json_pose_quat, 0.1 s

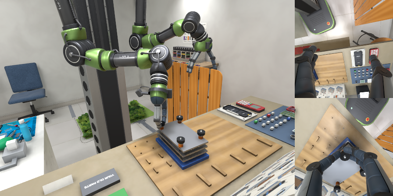R 454 -84 104, -1 0 -100, -57 82 0, 11, tips 0 -16 144, 12 7 143, -12 19 146. L 371 320 222, 0 0 -100, 44 90 0, 126, tips 0 75 145, 12 -74 147, -12 -74 147. Base. Camera 857 -473 429, -71 60 -37, 66 75 -7
{"right": {"position": [0.454, -0.084, 0.104], "rotation": [0.004, 0.298, -0.955, -0.001], "gripper": 0.011, "thumb": [0.000, -0.016, 0.144], "index": [0.012, 0.007, 0.143], "middle": [-0.012, 0.019, 0.146]}, "left": {"position": [0.371, 0.320, 0.222], "rotation": [0.001, -0.228, -0.974, -0.002], "gripper": 0.126, "thumb": [0.000, 0.075, 0.145], "index": [0.012, -0.074, 0.147], "middle": [-0.012, -0.074, 0.147]}, "base": [0.000, 0.000, 0.000]}

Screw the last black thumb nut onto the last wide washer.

{"right": {"position": [0.456, -0.080, 0.106], "rotation": [0.001, 0.294, -0.956, 0.000], "gripper": 0.014, "thumb": [0.000, -0.017, 0.143], "index": [0.012, 0.008, 0.143], "middle": [-0.012, 0.019, 0.147]}}
